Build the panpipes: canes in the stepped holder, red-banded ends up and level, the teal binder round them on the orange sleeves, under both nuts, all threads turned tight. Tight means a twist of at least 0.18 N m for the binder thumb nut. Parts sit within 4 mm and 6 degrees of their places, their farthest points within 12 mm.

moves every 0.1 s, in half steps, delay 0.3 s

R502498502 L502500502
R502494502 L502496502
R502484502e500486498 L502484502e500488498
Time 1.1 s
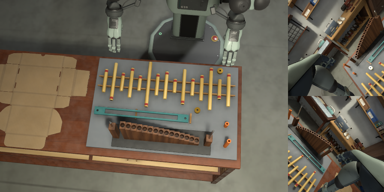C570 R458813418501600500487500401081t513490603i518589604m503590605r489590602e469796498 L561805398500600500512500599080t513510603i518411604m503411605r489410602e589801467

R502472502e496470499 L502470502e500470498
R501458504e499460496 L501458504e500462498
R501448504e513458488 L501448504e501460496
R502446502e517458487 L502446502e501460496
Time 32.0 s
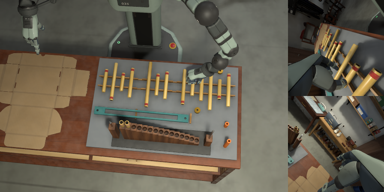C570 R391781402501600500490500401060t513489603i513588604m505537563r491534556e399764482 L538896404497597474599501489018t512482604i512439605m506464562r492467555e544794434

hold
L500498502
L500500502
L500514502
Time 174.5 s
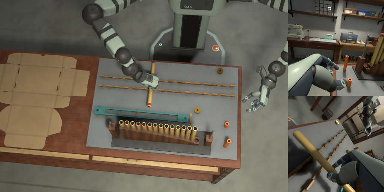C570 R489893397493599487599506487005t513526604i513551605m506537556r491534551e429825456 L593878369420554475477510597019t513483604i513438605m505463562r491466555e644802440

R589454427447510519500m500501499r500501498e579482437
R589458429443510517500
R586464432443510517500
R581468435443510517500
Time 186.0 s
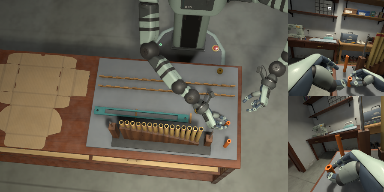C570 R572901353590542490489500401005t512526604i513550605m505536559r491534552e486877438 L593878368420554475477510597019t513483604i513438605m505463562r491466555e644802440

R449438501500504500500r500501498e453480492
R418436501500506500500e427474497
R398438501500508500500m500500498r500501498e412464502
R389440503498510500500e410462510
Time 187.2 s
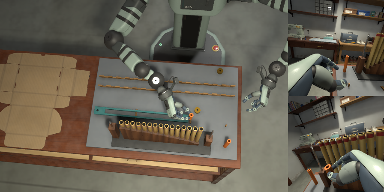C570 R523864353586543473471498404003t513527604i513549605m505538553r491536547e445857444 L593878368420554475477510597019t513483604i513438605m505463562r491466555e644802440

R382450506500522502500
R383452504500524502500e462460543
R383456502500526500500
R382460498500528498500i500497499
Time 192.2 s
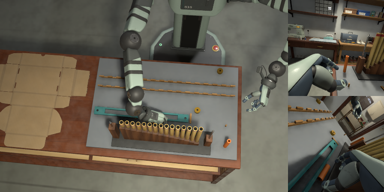C570 R494901358500600496599500485039t512504604i513574605m505537562r491534555e468832427 L593878368420554475477510597019t513483604i513438605m505463562r491466555e644802440

R499512504
R499526506498498500500
R499532506
R497526505
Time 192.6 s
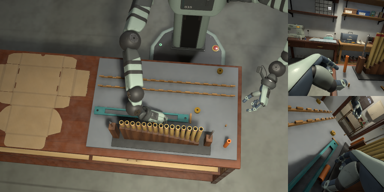C570 R494901358500600496599500485039t512504604i513574605m505537562r491534555e468832427 L593878368420554475477510597019t513483604i513438605m505463562r491466555e644802440

R499514506
R499504504
hold
Rt500502500i500498500
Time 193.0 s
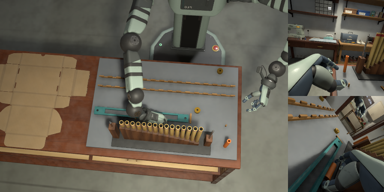C570 R494908359500600495599499486039t512504604i513574605m505537562r491534555e468836427 L593878368420554475477510597019t513483604i513438605m505463562r491466555e644802440

Rt500505500i500495500
Rt500505500
Rt500504500i500495500
Rt500504500i500495500
Rt500504500i500495500
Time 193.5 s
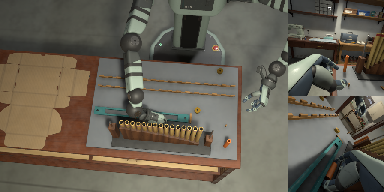C570 R494908359500600495599499486036t512506604i513572605m505537562r491534555e469836427 L593878368420554475477510597019t513483604i513438605m505463562r491466555e644802440

Rt500504500i500495500
Rt500504500i500495500
Rt500504500i500495500
Rt500501500i500498500
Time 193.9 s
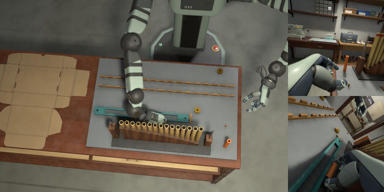C570 R494908359500600495599499486028t512511604i513566605m505537562r491534555e469836427 L593878368420554475477510597019t513483604i513438605m505463562r491466555e644802440

Rt500505499i500495499m500500499r500500499
Rt501507499i501493499m500500497r500500497
R499494504t501509499i501492499
R499478504i501492499m500500497
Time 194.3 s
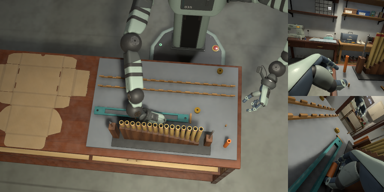C570 R494908359500600495599499486024t512513605i513563606m505537562r491534555e469836427 L593878368420554475477510597019t513483604i513438605m505463562r491466555e644802440

R498462508t500508499m500500497r500500498
R494454527500498500500r500500498
R490456549502496498500t500504499i500495499m500500497r500500498
R487468569502496498500t500504500r500501498
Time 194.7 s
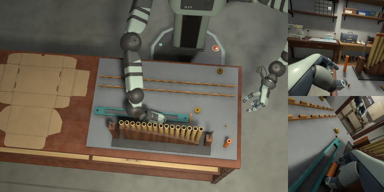C570 R494906359500600495599499486023t513514604i513562605m505537559r491534552e468835427 L593878368420554475477510597019t513483604i513438605m505463562r491466555e644802440

R487484581502496500500t500505500m500500499r500501499
R487502583500496500500e426506550
R490518578t501507499i501495499e437518546
R494530550t501506499e464524525
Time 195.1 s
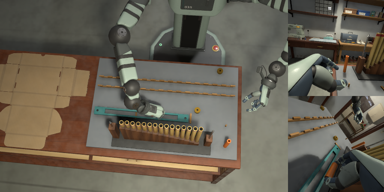C570 R492898368500600496599499488023t512513604i513562605m505537556r491534550e454828433 L593878368419554475477510597019t513483604i513438605m505463562r491466555e644802440

R498532520498500500500i500496500
R501524506t500505500m500500501
hold
Rt500504500i501495499r500500501
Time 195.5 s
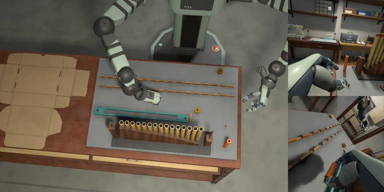C570 R490901383500600496599499489023t513514604i513562605m505537556r491535550e440830443 L593878369420554475477510597019t513483604i513438605m505463562r491466555e644802440

hold
hold
hold
R500498500
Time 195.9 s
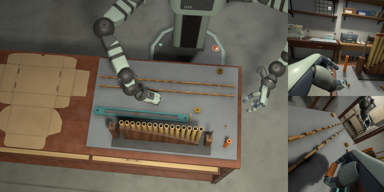C570 R490904383500600495599500489023t513514605i512563605m505537556r491535550e440832443 L593878368420554475477510597019t513483604i513438605m505463562r491466555e644802440

R500498498
hold
hold
hold
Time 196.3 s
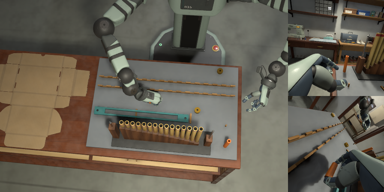C570 R490904383500600495599499489023t513514605i513562605m505537556r491535551e440832443 L593878368420554475477510597019t513483604i513438605m505463562r491466555e644802440

R501508504
R501518504
R500518502
R500514502t500504500i500497500
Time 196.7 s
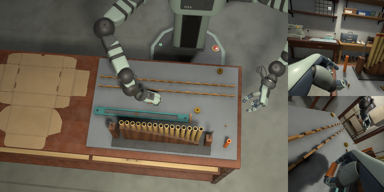C570 R490904383500600495599499489023t513514605i513562605m505537556r491535551e440832443 L593878368420554475477510597019t513483604i513438605m505463562r491466555e644802440

R500508502t500501500i500499500
Rt500499500i500501500
hold
Rt500499500i500501500
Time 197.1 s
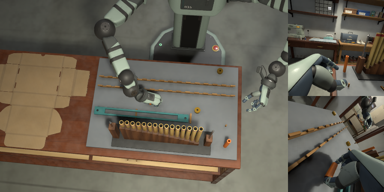C570 R490908383500600495599500489023t513514605i513563605m505537556r491535551e441833442 L593878368420554475477510597019t513483604i513438605m505463562r491466555e644802440

Rt500499500i500501500
Rt500497500i500503500
Rt500494500i500507500m500500502r500500501
Rt500492500i500509500m500500504r500499503
Rt500494500m500500504r500499504
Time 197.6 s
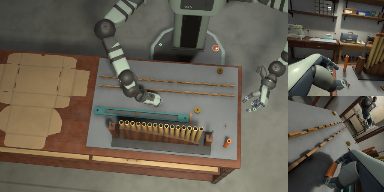C570 R490908383500600495599499489026t513512605i513564605m505537556r491535551e441833442 L593878368420554475477510597019t513483604i513438605m505463562r491466555e644802440

Rm500500503
Rt500499500m500500502r500500502
R499496504
R499480504m500500501
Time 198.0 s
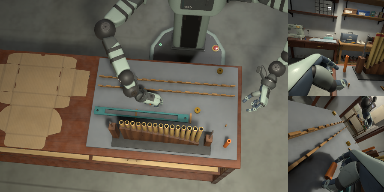C570 R490908383500600495599499489037t512505605i513573605m505537560r492534554e441833442 L593878368420554475477510597019t513483604i513438605m505463562r491466555e644802440

R500464502
R502460502
R500464502
R500478502
hold
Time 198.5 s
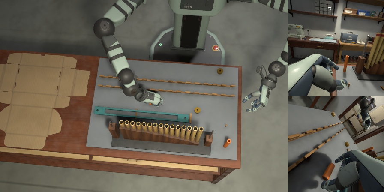C570 R490904383500600495599499489038t512504605i513574605m505537562r492534555e440831443 L593878368420554475477510597019t513483604i513438605m505463562r491466555e644802440

hold
R500480502502504500500i500498500
R500464502502512502500t500503500i500495500
R502470500503530505500t500507500i500491500
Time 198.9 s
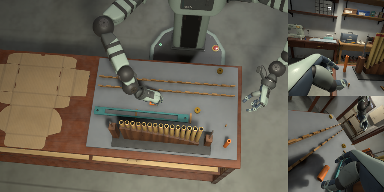C570 R490899383500600495599499489038t512504605i513574605m505537562r492534555e440829443 L593878368420554475477510597019t513483604i513438605m505463562r491466555e644802440

R504486499507548506500t500510500
R505494497507556506500t500510500i500495500e488514510
R505498497505558503500t500499500i500499500
R505498497504558503500t500501499i500494499
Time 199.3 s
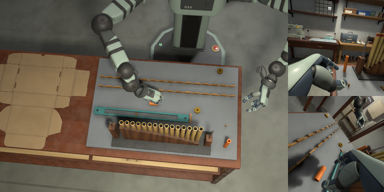C570 R490894383498600497597502478034t512507605i513569605m505537562r492534555e438827445 L593878368420554475477510597019t513483604i513438605m505463562r491466555e644802440

R504498499502558502500i500499500
R504498501500558502500t500505500i500498500
R504498501500560500500t500502500i500499500
R502500500498560498500t501506499i501493499m500500499r500500499
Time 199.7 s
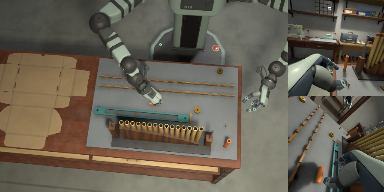C570 R491894382495600504579506439025t512512605i513564605m505537562r492534555e436828447 L593878368420554475477510597019t513483604i513438605m505463562r491466555e644802440

R502502502496558497500t500502500i500499500m500500501r500500501e508504491
R501502504495556497500t500503500i500498500m500500501r500499500
R499504506493556496500t499499501i499503501m500500501r500500501
R499510506491552496500t500499500e516512483
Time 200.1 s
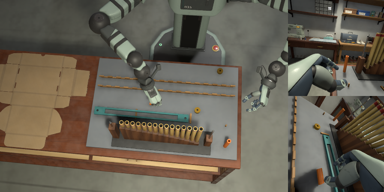C570 R492894381497600506544506411020t513516604i513560605m505537562r492534555e436828447 L593878368420554475477510597019t513483604i513438605m505463562r491466555e644802440

R499516506489544494500
R499528504493528496500
R499536504
R500522502
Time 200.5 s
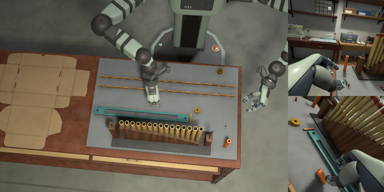C570 R492895382501600501504501400019t513518605i513561605m505536563r492534556e438829445 L593878368420554475477510597019t513483604i513438605m505463562r491466555e644802440

hold
hold
R500498502
R500500502
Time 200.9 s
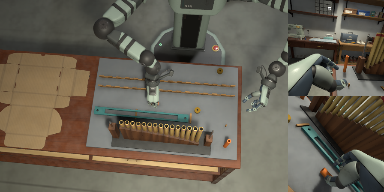C570 R492901382502600497492498400019t513517604i512561606m505536563r491534556e440833443 L593878368420554475477510597019t513483604i513438605m505463562r491466555e644802439

R500514502
R498526502500502498500
R498528502
R499526504t500501501i500497500
R499516504t500505501i500494500
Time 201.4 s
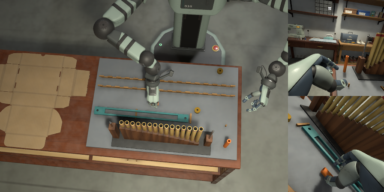C570 R492903382502600497492498400019t513517604i512561606m505536563r491534556e440833443 L593878368420554475477510597019t513483604i513438605m505463562r491466555e644802439

R500504502t500505500i500494500
Rt500506500i500493500
Rt500506500i501493500
Rt500505500i501493500
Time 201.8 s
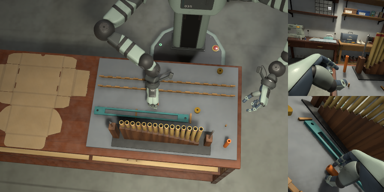C570 R492908382503600498491498400017t513518605i512559606m505536563r491534556e440836443 L593878368420554475477510597019t513483604i513438605m505463562r491466555e644802439

Rt500505500i501493500
Rt500503499i500496499
Rt500507498i501492497m500500498r500500498
Rt501510497i502490496m500500497
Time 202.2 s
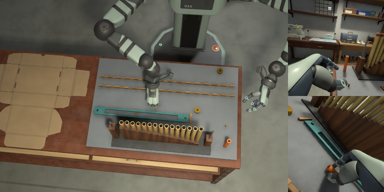C570 R492908382503600498491498400007t513524605i513552606m505536563r491534556e440836443 L593878368420554475477510597019t513483604i513438605m505463562r491466555e644802439

R500496502i502491497r500500497
R500480502t501511497i502490497m500500497
R498460502498502498500m500500497r500500498
R491448496491508492500i501490497r500500498
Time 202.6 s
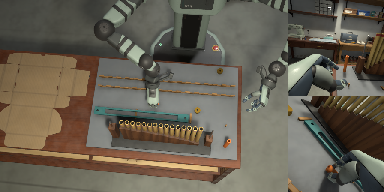C570 R492908382503600498491498400006t513525605i513550606m505537561r491534554e440836443 L593878368420554475477510597019t513483604i513438605m505463562r491466555e644802439

R480444488483516482500m500500497r500500498
R470436479475524472500e458500542
R461430473470530467500m500500497r500500498e457508550
R454430468467532464500
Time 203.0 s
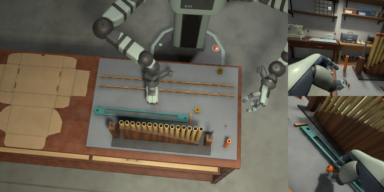C570 R491901381505600495488495401005t513526605i514550606m505537558r492534552e438833445 L593878368420554475477510597019t513483604i513438605m505463562r491466555e644802439

R450428465467534464500
R448428466467534464500m500501498r500501498
R448426466467534464500
R447428468467534464500
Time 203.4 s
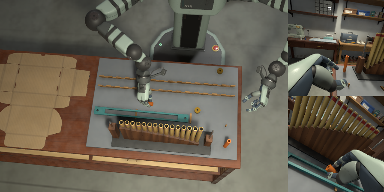C570 R484886375524592471465480408005t513526605i514550606m505537555r492534550e429833455 L593878368420554475477510597019t513483604i513438605m505463562r491466555e644802439

R445428468465532464500
R445430468465532464500r500501499
R445432470465532464500
R445434470465532464500
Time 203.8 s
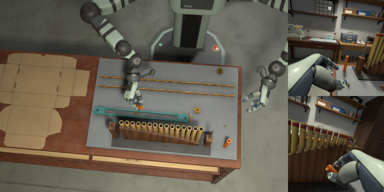C570 R472870366535573441437473428006t513526605i514550606m505538553r492535548e424833464 L593878368420554475477510597019t513483604i513438605m505463562r491466555e644802439

R447436470465530464500
R451440471463530464500e507518487
R453448472463530464500e514516474
R457460472466528466500e518512465
